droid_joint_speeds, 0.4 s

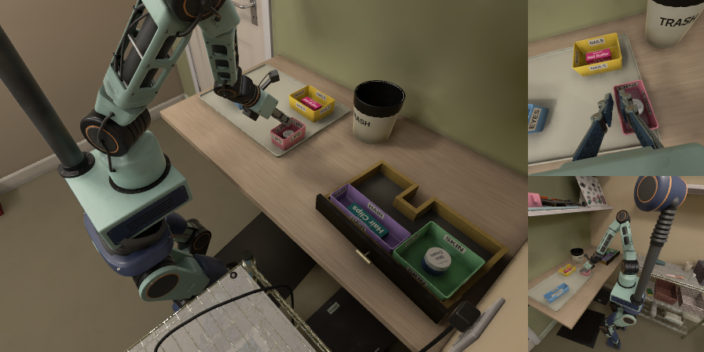R joints 58 36 58 145 36 -35 123, 486 -30 65, 64 -1 -77, 2 -100 3, 16. Torso joints 364. Base. Camera -81 -650 712, 41 54 -73, 75 -65 -7

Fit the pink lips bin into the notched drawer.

[0.00, 0.01, 0.00, 0.00, -0.01, 0.00, 0.00, 1.00, 0.000, 0.000, 0.000, 0.000]
